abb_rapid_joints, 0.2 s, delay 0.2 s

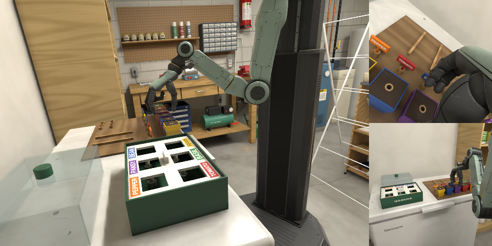R joints 53 1 128 16 -95 -20, 401 -308 93, 0 0 -100, 89 -45 0, 64, tips 19 15 149, 31 98 150, 8 98 150, -14 48 80. Torso joints 678. Base. Camera 915 393 297, -63 -71 -30, -73 68 -8
MoveAbsJ [53.4,1.5,127.6,15.9,-94.9,-20.0], vmax, fine, tool0;
g_MoveTo 63.8;
Set_thumb [19.1,14.8,148.6];
Set_index [31.1,97.6,149.8];
Set_middle [8.5,97.9,150.0];
Set_ring [-13.8,48.5,79.7];
Set_torso [677.6];
Set_base [0.0,0.0,0.0];

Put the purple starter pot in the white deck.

MoveAbsJ [53.2,0.6,126.5,15.5,-92.9,-20.4], vmax, fine, tool0;
g_MoveTo 54.3;
Set_thumb [19.1,21.8,148.6];
Set_index [31.1,92.6,149.8];
Set_middle [8.4,92.9,150.0];
Set_ring [-13.8,48.5,79.8];
